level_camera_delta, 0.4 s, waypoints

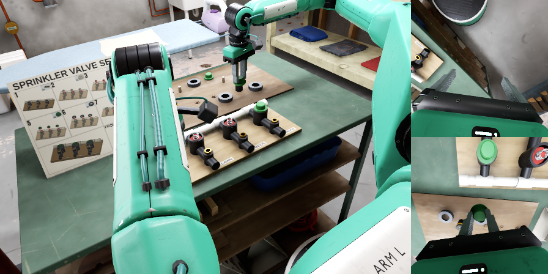R 79 496 985, -1 100 1, -72 0 -69, 29. L -105 389 401, 0 100 0, -37 0 -93, 110. Base. Camera 629, -5 61 79, 100 8 0

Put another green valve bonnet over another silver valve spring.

R464496362499500500490 L500500499500500500500
